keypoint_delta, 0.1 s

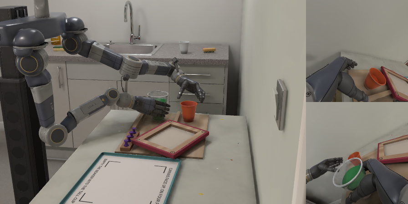R 14 568 1670, 55 41 73, 80 0 -60, 96, tips 15 -9 124, 21 102 126, 4 102 125, -13 104 122, -28 102 103. L 171 554 1739, -15 49 -86, -98 0 18, 94, tips 15 7 124, 21 -101 126, 4 -102 125, -13 -102 122, -28 -101 104. Base. Camera 646, -1 31 95, 100 2 0

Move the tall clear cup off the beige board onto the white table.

R500500500513500490486500510t500506500i500502499m500495500r500495500l500499501 L500500500504501499496501501t500500500i500500500m500501500l500499500 B500500500
